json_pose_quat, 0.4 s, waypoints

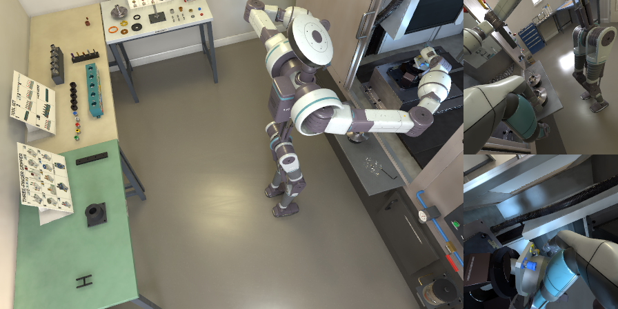R 901 134 329, 58 30 -76, 0 93 37, 119, tips 21 -14 152, 30 130 153, 6 130 155. L 368 419 195, 2 1 -100, -6 100 1, 19, tips 22 -31 153, 22 -85 155, 9 -55 93. Base. Camera -615 -1071 1805, 11 52 -84, 96 -28 -5
{"right": {"position": [0.901, 0.134, 0.329], "rotation": [0.298, 0.055, 0.936, 0.180], "gripper": 0.119, "thumb": [0.021, -0.014, 0.152], "index": [0.030, 0.130, 0.153], "middle": [0.006, 0.130, 0.155]}, "left": {"position": [0.368, 0.419, 0.195], "rotation": [0.008, -0.031, 0.999, 0.004], "gripper": 0.019, "thumb": [0.022, -0.031, 0.153], "index": [0.022, -0.085, 0.155], "middle": [0.009, -0.055, 0.093]}, "base": [0.000, 0.000, 0.000]}

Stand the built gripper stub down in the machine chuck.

{"right": {"position": [0.910, 0.139, 0.317], "rotation": [0.300, 0.059, 0.935, 0.179], "thumb": [0.021, -0.013, 0.152], "index": [0.029, 0.130, 0.153]}, "left": {"rotation": [0.007, -0.031, 0.999, 0.003], "gripper": 0.018, "index": [0.022, -0.085, 0.154]}, "base": [-0.001, 0.000, 0.000]}
